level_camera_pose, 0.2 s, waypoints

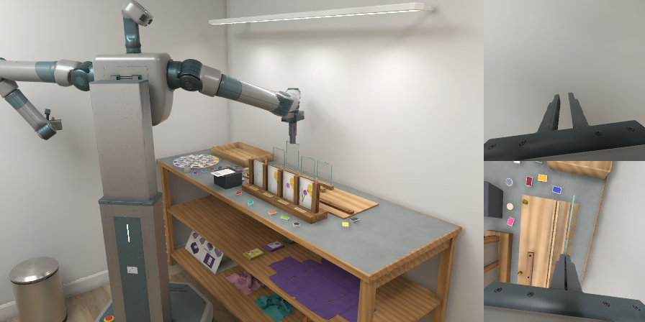R 271 564 2175, 1 100 0, 80 0 60, 2. L -1056 414 2170, -36 -4 93, 93 1 36, 22. Base. Camera 774, -1 30 96, 100 2 0
R568641794501600500580500560002 L236603792464496593593501536022 B500500500

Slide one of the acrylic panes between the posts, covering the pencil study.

R559629784501600499580500560000
